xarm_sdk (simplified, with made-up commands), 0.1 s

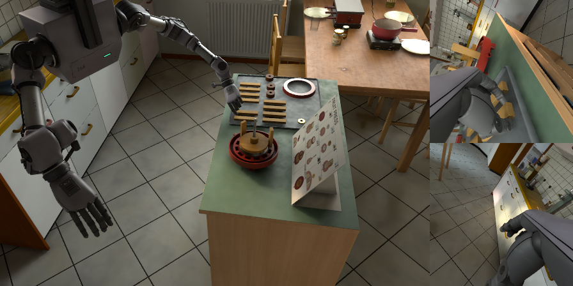R 592 -424 1182, 0 0 -100, 100 0 0, 96, tips 15 -12 123, 26 105 124, 5 106 125, -16 106 122, -40 102 103. L 365 560 822, 41 22 -88, -61 79 -8, 12, tips 14 -28 125, 22 -65 126, 5 -44 74, -11 -40 65, -27 -38 59. Base. Camera 1206 -638 1929, -47 57 -67, 78 62 -3
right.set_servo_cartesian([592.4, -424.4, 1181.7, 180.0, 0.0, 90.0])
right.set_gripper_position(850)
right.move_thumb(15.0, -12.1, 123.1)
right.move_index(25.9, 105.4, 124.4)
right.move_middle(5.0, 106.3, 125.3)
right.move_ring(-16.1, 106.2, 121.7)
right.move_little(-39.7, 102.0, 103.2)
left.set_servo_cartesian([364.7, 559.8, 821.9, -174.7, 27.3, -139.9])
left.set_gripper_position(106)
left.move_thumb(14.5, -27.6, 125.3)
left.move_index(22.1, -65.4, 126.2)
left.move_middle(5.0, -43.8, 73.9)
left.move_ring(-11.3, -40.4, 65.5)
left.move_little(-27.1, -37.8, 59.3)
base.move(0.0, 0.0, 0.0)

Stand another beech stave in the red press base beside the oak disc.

right.set_servo_cartesian([592.3, -424.9, 1181.8, 180.0, 0.0, 90.0])
left.set_servo_cartesian([364.1, 560.1, 816.0, -175.0, 27.3, -139.9])
left.set_gripper_position(0)
left.move_thumb(15.8, -31.6, 124.2)
left.move_index(22.2, -61.1, 125.1)
left.move_middle(5.0, -43.8, 71.9)
left.move_ring(-11.5, -40.6, 65.1)
left.move_little(-27.2, -37.7, 59.1)
base.move(0.1, 0.0, 0.0)
